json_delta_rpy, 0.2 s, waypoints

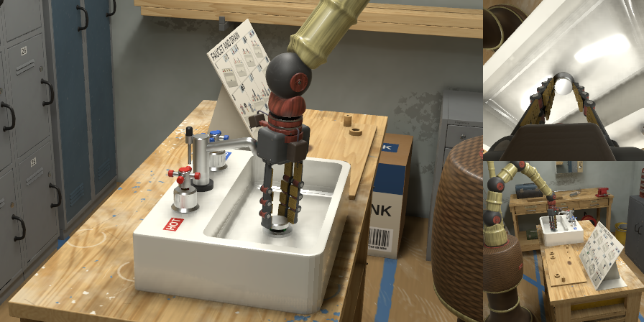R 330 482 938, 5 0 -100, 20 98 1, 42. Base. Camera -469 1630 1606, 57 -73 -37, -79 -62 2

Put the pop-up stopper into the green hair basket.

{"arm": {"position": {"x": 0.1, "y": 0.0, "z": -5.8}, "grip": 0.28}, "base": {"forward": -0.1, "left": 0.2, "turn_left": 0.0}}
